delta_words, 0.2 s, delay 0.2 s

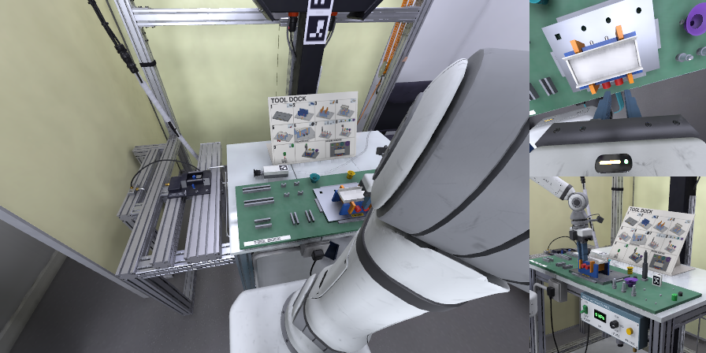R 332 457 347, 4 100 6, 100 -4 -2, 23. Camera 562, 0 69 72, 100 0 0

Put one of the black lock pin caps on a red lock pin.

R right 42 up 20 away 86 tipaway 9 cw 27 tipright 6 open 11
